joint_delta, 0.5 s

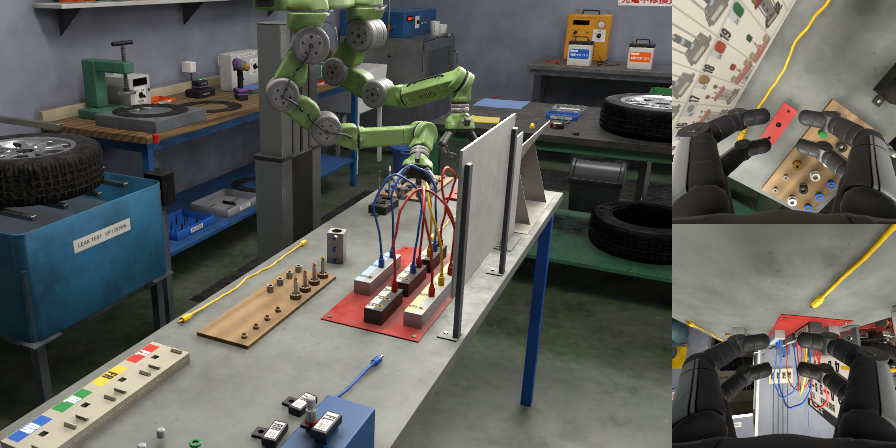R joints -33 -30 68 54 -4 -134 57, 432 -203 100, 21 -79 -58, 96 27 -2, 27, tips 18 -21 130, 18 21 131, -18 22 131, -18 -22 131. L joints -4 -39 95 53 54 -128 85, 459 137 145, 10 -14 -98, -83 -55 0, 27, tips 18 22 130, 18 -22 130, -18 -22 130, -18 22 130. Torso joints 802. Base. Camera 1141 -2070 720, -43 84 -34, 89 46 1

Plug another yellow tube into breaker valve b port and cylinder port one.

R616667411385470571476499t500500500i500500500m500500500r500500500 L500500500500500500500499t500501500i500500500m500500500r500500500 B500500500
